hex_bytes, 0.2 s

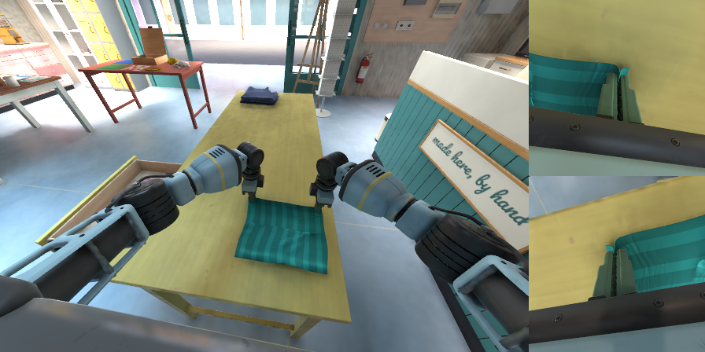R 203 546 411, 0 100 0, -15 0 -99, 3. L -47 546 462, 0 100 0, 15 0 99, 3. Base. Head 9 43. Camera 1368, 0 68 73, 100 0 0

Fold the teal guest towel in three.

7FD8677267F480380CFFF80078F732800800800F41800800800800800
